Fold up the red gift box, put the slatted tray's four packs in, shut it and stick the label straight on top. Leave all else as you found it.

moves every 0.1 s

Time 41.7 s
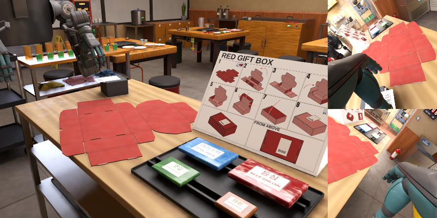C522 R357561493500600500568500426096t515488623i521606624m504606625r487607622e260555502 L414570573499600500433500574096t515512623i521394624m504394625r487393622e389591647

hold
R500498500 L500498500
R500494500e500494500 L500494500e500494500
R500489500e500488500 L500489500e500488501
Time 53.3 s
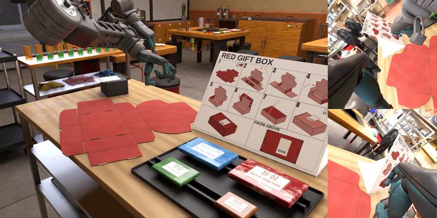C522 R498572492519595474598479495028t517517607i516577608m506544574r490541566e434509420 L478555544504600508413500550071t515512623i515396624m506456574r490460566e403540618

R453520482498495497500 L480527457501515498500
R452518483499493498500 L477528458501515498500
R450516484501493499500 L475528459501516499500
R449515486502492500500 L473528461501516499500
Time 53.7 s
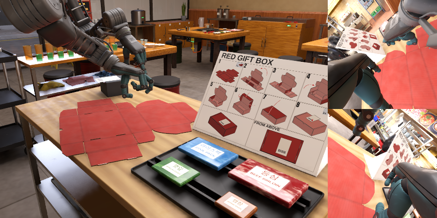C522 R478580484526593474597474503028t517517607i516577608m506544574r490541566e427501413 L469566526508599508427501568071t515512623i515396624m506456574r490460566e402541613

R450514488503492500500 L471527462501515498500
R449514490503492501500 L468528465501515498500
R448513490504492503500 L466528466501516498500
R449512491504492503500 L465529469501516498500
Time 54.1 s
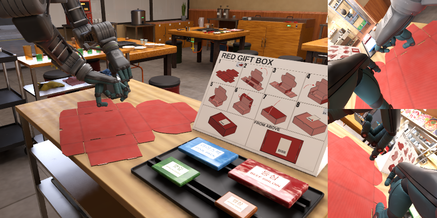C522 R454587480527595483596475515028t517517607i516577608m506544574r490541566e422495409 L455579508514599508447501585071t515512623i515396624m506456574r490460566e400542608

R449512491504492504500 L467526471501514499500
R448512493505492505500 L479516482500509499500
R449511493506492506500 L493506494
R450511494506492506500 L500501501
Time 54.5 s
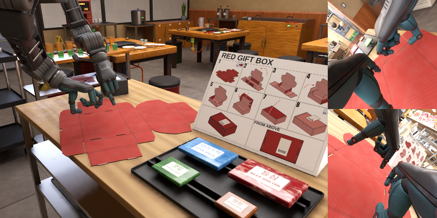C522 R432592477523597493595479524028t517517607i516577608m506544574r490541566e418491407 L446586500517598506459501591071t515512623i515396624m506456574r490460566e399543605

R449511494506492506500
R448510494506493507500
R452509494506493507500e495502501 L500500500
R470506496504496504500
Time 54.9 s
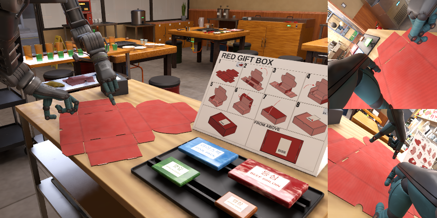C522 R412596475515599502593485532028t517517607i516577608m506544574r490541566e415491407 L446586500517598506459502591071t515512623i515396624m506456574r490460566e398543605

hold
hold
hold
hold
